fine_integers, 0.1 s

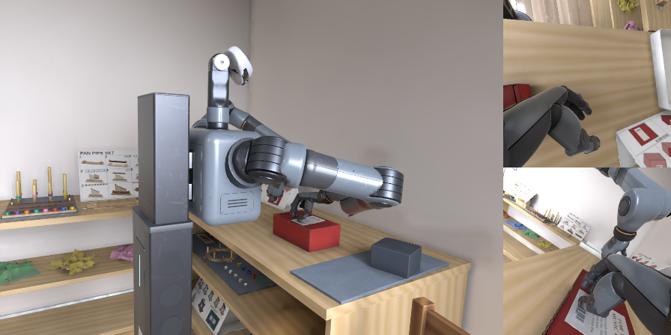R 445 114 864, -20 35 -91, -10 92 38, 14, tips 16 32 123, 25 62 125, 6 62 124, -13 40 67. L 513 352 917, 69 63 -36, 52 -8 85, 43, tips 17 -17 124, 26 -77 125, 6 -77 125, -13 -40 67. Base. Camera -354 -895 1216, 50 86 -13, 87 -50 3
44533,11351,86415,1980,-29017,-5591,1417,1596,3167,12335,2490,6244,12465,560,6224,12448,-1308,3997,6661,51307,35189,91657,14224,19581,16163,4290,1675,-1727,12397,2622,-7651,12503,560,-7683,12505,-1310,-4016,6651,0,0,0

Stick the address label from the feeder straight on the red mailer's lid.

43751,11313,85603,1945,-28909,-5538,2685,1896,1867,12635,2441,6256,12462,560,6298,12422,-1323,3996,6672,51367,35196,91614,14223,19590,16157,4321,1683,-1700,12397,2605,-7666,12502,560,-7691,12500,-1326,-4029,6638,1,0,-1
